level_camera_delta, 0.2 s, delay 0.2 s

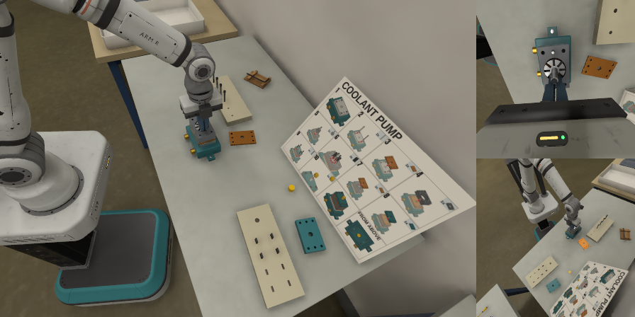R -76 585 517, 0 100 0, 91 0 42, 3. Base. Camera 693, 5 83 56, 100 -5 0

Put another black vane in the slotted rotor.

R499507500500499500510 B500500500
